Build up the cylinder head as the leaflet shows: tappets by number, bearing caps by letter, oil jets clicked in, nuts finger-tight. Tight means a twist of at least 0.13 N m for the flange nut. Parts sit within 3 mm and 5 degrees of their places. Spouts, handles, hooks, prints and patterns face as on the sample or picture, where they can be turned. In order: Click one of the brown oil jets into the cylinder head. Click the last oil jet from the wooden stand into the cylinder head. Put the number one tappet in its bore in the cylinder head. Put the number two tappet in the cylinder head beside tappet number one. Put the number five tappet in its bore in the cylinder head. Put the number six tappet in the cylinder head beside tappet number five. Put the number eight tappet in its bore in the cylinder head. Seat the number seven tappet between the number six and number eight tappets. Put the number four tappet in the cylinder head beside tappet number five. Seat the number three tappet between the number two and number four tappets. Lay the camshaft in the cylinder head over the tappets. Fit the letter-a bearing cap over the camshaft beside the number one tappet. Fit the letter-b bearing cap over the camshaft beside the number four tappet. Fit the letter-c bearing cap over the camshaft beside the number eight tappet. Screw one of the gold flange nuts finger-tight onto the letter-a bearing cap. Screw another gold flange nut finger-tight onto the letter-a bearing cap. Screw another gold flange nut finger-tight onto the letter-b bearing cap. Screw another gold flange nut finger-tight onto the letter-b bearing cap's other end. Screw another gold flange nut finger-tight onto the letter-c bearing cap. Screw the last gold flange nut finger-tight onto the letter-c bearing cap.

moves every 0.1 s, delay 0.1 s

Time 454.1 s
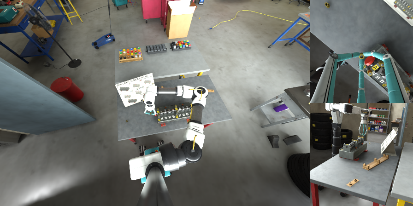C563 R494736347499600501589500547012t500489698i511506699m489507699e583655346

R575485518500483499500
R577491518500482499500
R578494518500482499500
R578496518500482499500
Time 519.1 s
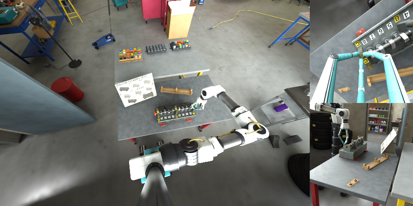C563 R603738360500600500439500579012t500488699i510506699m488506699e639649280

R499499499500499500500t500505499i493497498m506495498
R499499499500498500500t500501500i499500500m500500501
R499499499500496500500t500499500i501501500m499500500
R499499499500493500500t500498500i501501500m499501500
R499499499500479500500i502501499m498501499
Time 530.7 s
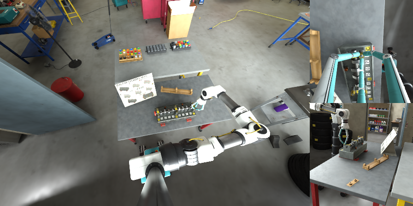C563 R603738360500600500455500411011t500488699i511505699m490507699e639648280

R499498498500527500500
R499498498500527500500
R499499498500526500500i476492490m518483491
R499499498500523500500
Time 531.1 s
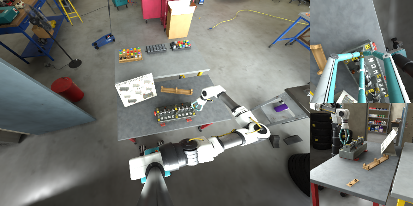C563 R603738360500600501430500429011t500488699i512504699m491508699e639648280

R499498498500519500500i475494490m516481491
R499498498499515500500
R499498498499511500500i474495490m514480491
R499499498500509500500
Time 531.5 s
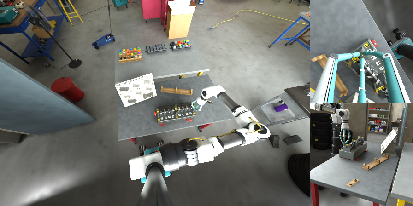C563 R603738360500600501415500447012t500488699i513503699m492508699e639648280

R499499497500507499500i473496490m514479491
R499498497500506499500
R499498498500504500500i473497490m513477491
hold
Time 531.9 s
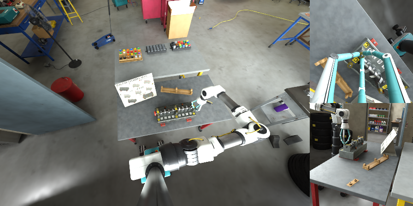C563 R603738360500600500411500455012t500488699i513503699m492508699e639648280

hold
Rt501518493i472498489m513476490
hold
Rt501518493i472499489m512475490
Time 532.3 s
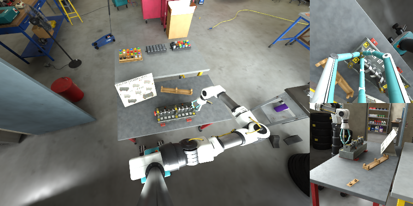C563 R603738360500600500410500456012t500488699i513504699m492508699e639648280

Rt501514495i479499493m513487494
Rt500505498i493500498m503494498
R499498498t500499500i501500500m499500500
R499496498m499500500
R499494498t500498500i501501500m498500500
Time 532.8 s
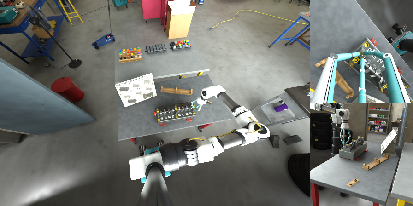C563 R603738360500600500410500456015t500486699i514504699m490509699e639648280

R499487498t500498500i502502500m498500500
R499480497t500495500i505504500m494502500
R500470494t500489500i509507500m489504500
R501463491t500485500i512510500m486506500
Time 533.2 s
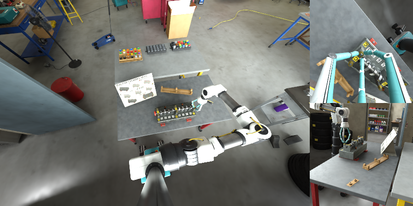C563 R603734360500600500410500456024t500482699i517507699m486511699e639647279

R502455488t500484500i513510500m485507500
R502451486t500490500e502487483
R502452485e501488485
R501457486e501490486
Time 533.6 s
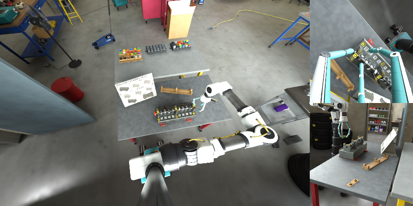C563 R604720356500600501410500456058t500464699i531517699m470518699e640642275

R501467489e500490490
R500476492
R500486495
hold
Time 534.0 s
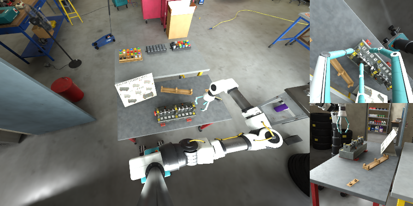C563 R605710353500600501410500456060t500464699i532518699m469518699e640639271

hold
hold
hold
hold
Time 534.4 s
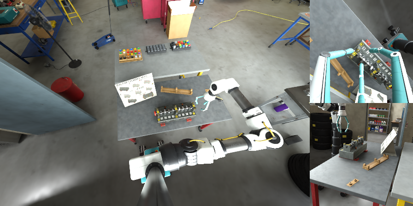C563 R605709353500600500410500456060t500464699i532518699m469518699e640638271

hold
hold
hold
hold
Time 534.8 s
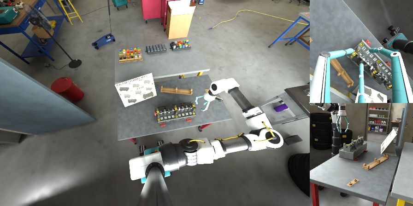C563 R605709353500600500410500456060t500464699i532518699m469518699e640638271

done
